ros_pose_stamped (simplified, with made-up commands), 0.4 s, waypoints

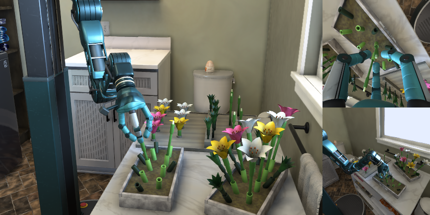R 356 -431 151, 25 -4 -97, -21 97 -10, 27, tips 0 -22 152, 19 11 152, -19 11 152. Base. Camera 527 -1429 585, -10 94 -32, 99 10 0
pose: {position: {x: 0.3559, y: -0.4312, z: 0.1514}, orientation: {x: -0.110, y: 0.985, z: -0.036, w: 0.124}}
gripper: {position: 0.0271}
thumb: {thumb_x: 0.0000, thumb_y: -0.0217, thumb_z: 0.1521}
index: {index_x: 0.0190, index_y: 0.0110, index_z: 0.1522}
middle: {middle_x: -0.0190, middle_y: 0.0110, middle_z: 0.1522}
base: {forward: 0.0000, left: 0.0000, turn_left: 0.000}

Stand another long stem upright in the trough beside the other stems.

pose: {position: {x: 0.3541, y: -0.4096, z: 0.1913}, orientation: {x: -0.123, y: 0.984, z: -0.035, w: 0.122}}
gripper: {position: 0.0269}
thumb: {thumb_x: 0.0000, thumb_y: -0.0218, thumb_z: 0.1521}
index: {index_x: 0.0187, index_y: 0.0105, index_z: 0.1524}
middle: {middle_x: -0.0190, middle_y: 0.0112, middle_z: 0.1522}
